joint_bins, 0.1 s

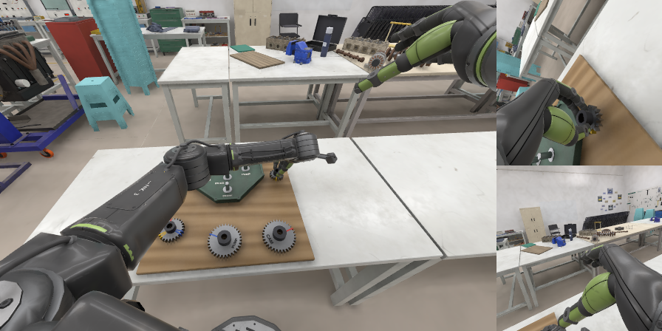R joints 97 38 -52 126 46 -92 108, 477 -70 480, 57 58 -58, 82 -41 39, 96, tips 15 -12 123, 21 106 124, 4 106 125, -13 107 122, -28 104 102. L joints 75 10 -82 71 34 -94 70, 604 79 72, -7 26 -96, -95 -30 -1, 20, tips 15 -28 124, 25 -63 126, 6 -64 125, -10 -40 59, -21 -40 54. Torso joints 392. Base. Camera 103 25 565, 68 23 -69, 32 -95 0

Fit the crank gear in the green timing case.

128 128 128 128 128 128 128 255 128 128 128 128 128 128 128 128 128 128 128 128 128 128 128 129 142 129 146 131 139 110 15 128 128 128 128 128 128 128 128 128 128 128 127 128 128 128 128 128 128 128
